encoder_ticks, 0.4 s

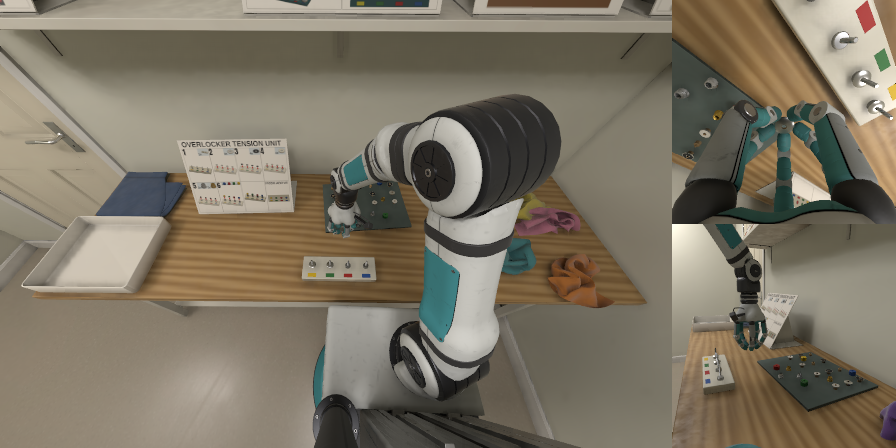R joints -25 19 122 0 39 -62, 462 185 99, 1 1 -100, 6 100 1, 23, tips 0 -19 146, 18 -5 146, 11 16 146, -12 16 146, -19 -6 145. Torso joints 668. Camera 13 191 782, 57 3 -82, 5 -100 0
1769,2260,3432,2050,2493,1341,23,0,-19,146,18,-5,146,11,16,146,-12,16,146,-19,-6,145,668

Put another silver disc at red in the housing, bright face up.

1732,2146,3602,2054,2443,1402,8,0,-15,145,15,-4,145,9,13,145,-10,13,145,-16,-5,144,668
